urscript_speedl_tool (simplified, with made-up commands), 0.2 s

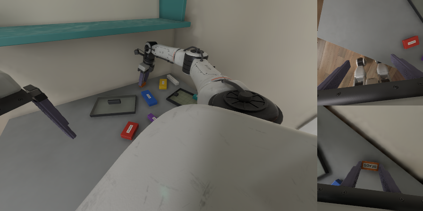R -117 424 713, -30 94 16, 48 0 88, 53. L -249 232 90, 0 100 0, 47 0 88, 128. Base. Head -62 43. Camera 456, 0 68 73, 100 0 0

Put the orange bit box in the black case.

right: speedl(in_tool([0.032, -0.001, -0.097, 0.00, 0.00, 0.00]), a=5)
right: rq_move(161)
left: speedl(in_tool([0.000, 0.000, 0.000, 0.00, 0.00, 0.00]), a=5)
left: rq_move(0)
set_base([0.000, 0.000, 0.00])
set_head([0.00, 0.00])
